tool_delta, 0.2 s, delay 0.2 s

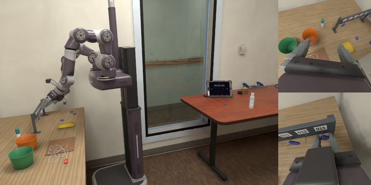R -866 562 1713, -81 54 -22, -26 1 97, 31. L -595 391 1208, -69 70 17, 28 4 96, 94. Base. Camera 710, -1 27 96, 100 5 0

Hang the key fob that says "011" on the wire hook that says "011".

R497500490499474499496 L500500500 B500500500
